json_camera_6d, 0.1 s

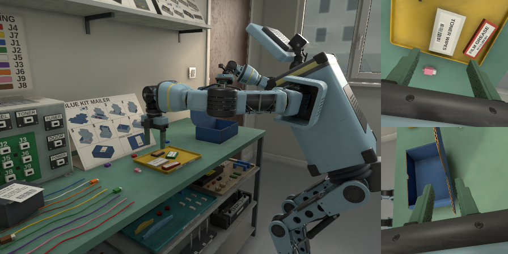R 182 -236 1599, -43 78 -45, -83 -14 54, 33. L -149 71 1058, -1 97 25, 82 15 -55, 73. Base. Camera 441, 0 -97 -26
{"right": {"position": [0.182, -0.236, 1.599], "rotation": [-0.359, -0.605, -0.710, -0.828, -0.144, 0.541], "gripper": 0.033}, "left": {"position": [-0.149, 0.071, 1.058], "rotation": [0.568, -0.199, 0.799, 0.823, 0.154, -0.547], "gripper": 0.073}, "base": [0.000, 0.000, 0.000]}

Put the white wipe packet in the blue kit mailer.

{"right": {"position": [0.182, -0.236, 1.599], "rotation": [-0.360, -0.605, -0.710, -0.829, -0.143, 0.541], "gripper": 0.033}, "left": {"position": [-0.144, 0.101, 1.075], "rotation": [0.589, -0.195, 0.784, 0.808, 0.159, -0.567], "gripper": 0.073}, "base": [0.000, 0.000, 0.000]}
